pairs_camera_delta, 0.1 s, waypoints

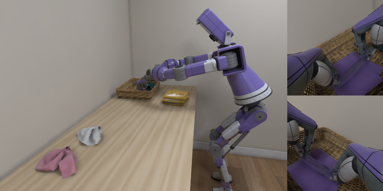R 12 -78 1767, -12 99 8, -99 -12 1, 0, tips 13 38 125, 17 51 125, 6 50 127, -13 47 122. L -16 -46 1670, 2 84 54, 87 26 -42, 0, tips 15 -38 126, 20 -50 126, 5 -51 125, -12 -47 122. Base. Camera 1333, -3 -95 -30

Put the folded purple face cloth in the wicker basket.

R: position x=+12 y=+15 z=+3 rotation rx=-0.1 ry=+0.3 rz=-2.5 thumb thumb_x=+4 thumb_y=+26 thumb_z=-10 index index_x=+3 index_y=-16 index_z=-6 middle middle_x=-1 middle_y=-10 middle_z=-5 | L: position x=+11 y=+15 z=+2 rotation rx=-0.7 ry=+1.5 rz=-2.0 thumb thumb_x=+3 thumb_y=-26 thumb_z=-11 index index_x=-1 index_y=+14 index_z=-6 middle middle_x=+0 middle_y=+6 middle_z=-3 | base forward=+0 left=+1 turn_left=+0.0
